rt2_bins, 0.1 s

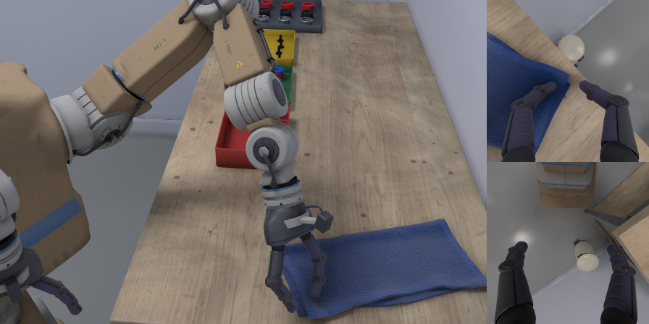R 283 22 967, 0 0 -100, 0 100 0, 126, tips 0 -74 146, 0 74 147. L 459 384 938, 48 -13 -87, 6 -98 18, 36, tips 0 27 146, 0 -26 146. Camera 851 -51 1603, -63 51 -58, 63 78 0

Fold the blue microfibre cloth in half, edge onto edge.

0 128 128 128 128 128 128 0 128 128 128 128 128 128 128 125 134 126 126 133 182 128 128 128 128 128 128
